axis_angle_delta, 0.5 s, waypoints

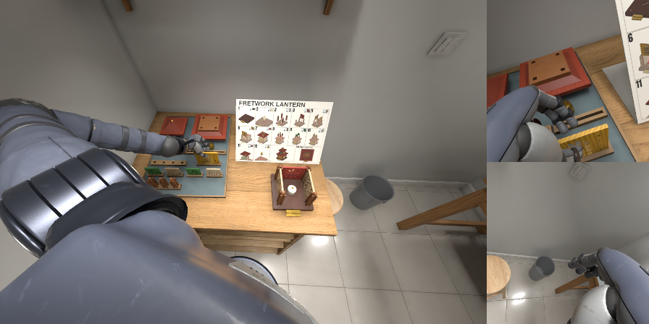R 529 -290 531, 0 0 -100, 100 0 0, 96, tips 15 -12 123, 21 106 124, 4 106 125, -13 107 122, -28 104 102. L 415 467 113, 24 -31 -92, -79 -61 0, 22, tips 15 -29 124, 24 -65 125, 6 -65 125, -10 -40 66, -22 -39 60. Base. Head 35 56. Camera 108 41 767, 46 32 -83, 58 -82 0

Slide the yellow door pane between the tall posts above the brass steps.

right position: 0.0 0.0 0.0; thumb: 0.0 0.0 0.0
left position: -0.2 0.0 -1.1; rotation: 0.14 0.92 0.37 0.1; gripper: 1.6; thumb: 0.0 -0.4 0.0; index: 0.0 0.4 0.0; middle: 0.0 0.4 0.0; ring: 0.0 0.0 0.0; little: 0.0 0.0 0.0
base: 0.0 0.0 0.0
head: -0.2 0.0
